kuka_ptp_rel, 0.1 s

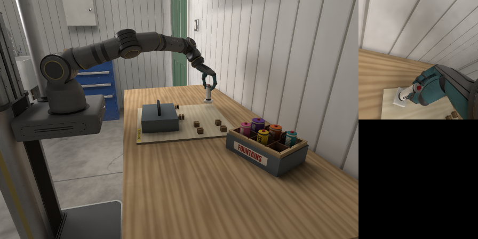R joints 8 69 59 51 -92 75 90, 674 84 107, 5 4 -100, 68 -73 0, 18, tips 12 23 104, 18 53 106, 4 54 105. Torso joints 521. Base. Camera 306 -885 370, 20 90 -39, 97 -22 -1

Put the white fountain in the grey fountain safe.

PTP_REL {A1 6.22, A2 -1.58, A3 1.97, A4 4.19, A5 0.91, A6 -4.61, A7 -5.13}
GRIP(3.3)
